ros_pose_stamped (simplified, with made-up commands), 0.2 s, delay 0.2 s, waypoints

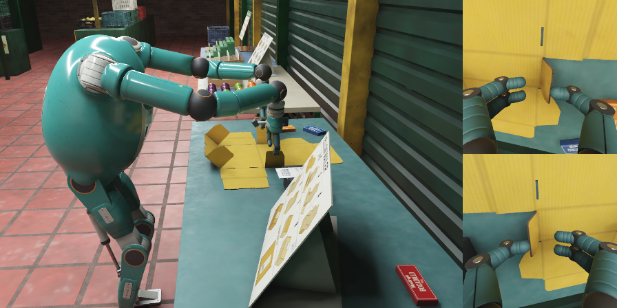R 603 -127 852, 2 16 -99, 1 99 16, 34, tips 0 -23 126, 12 28 130, -12 28 130. L 605 131 852, 1 -15 -99, 1 99 -15, 34, tips 0 23 126, 12 -28 131, -12 -28 131. Base. Camera 348 -1523 1410, 6 92 -37, 100 -7 -1
right_pose: {position: {x: 0.6033, y: -0.1271, z: 0.8524}, orientation: {x: 0.004, y: 0.997, z: 0.083, w: 0.011}}
right_gripper: {position: 0.0337}
right_thumb: {thumb_x: 0.0000, thumb_y: -0.0227, thumb_z: 0.1258}
right_index: {index_x: 0.0115, index_y: 0.0282, index_z: 0.1304}
right_middle: {middle_x: -0.0115, middle_y: 0.0280, middle_z: 0.1304}
left_pose: {position: {x: 0.6048, y: 0.1314, z: 0.8520}, orientation: {x: 0.005, y: 0.997, z: -0.077, w: 0.007}}
left_gripper: {position: 0.0336}
left_thumb: {thumb_x: 0.0000, thumb_y: 0.0230, thumb_z: 0.1258}
left_index: {index_x: 0.0115, index_y: -0.0276, index_z: 0.1306}
left_middle: {middle_x: -0.0115, middle_y: -0.0279, middle_z: 0.1307}
base: {forward: 0.0000, left: 0.0000, turn_left: 0.000}

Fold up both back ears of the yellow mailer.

right_pose: {position: {x: 0.6029, y: -0.0700, z: 0.8495}, orientation: {x: 0.003, y: 0.990, z: 0.139, w: 0.009}}
right_gripper: {position: 0.0373}
right_thumb: {thumb_x: 0.0000, thumb_y: -0.0267, thumb_z: 0.1304}
right_index: {index_x: 0.0115, index_y: 0.0285, index_z: 0.1311}
right_middle: {middle_x: -0.0115, middle_y: 0.0281, middle_z: 0.1303}
left_pose: {position: {x: 0.6038, y: 0.0735, z: 0.8491}, orientation: {x: 0.005, y: 0.991, z: -0.137, w: 0.007}}
left_gripper: {position: 0.0375}
left_thumb: {thumb_x: 0.0000, thumb_y: 0.0273, thumb_z: 0.1305}
left_index: {index_x: 0.0115, index_y: -0.0278, index_z: 0.1305}
left_middle: {middle_x: -0.0115, middle_y: -0.0287, middle_z: 0.1306}
base: {forward: 0.0001, left: 0.0000, turn_left: 0.000}
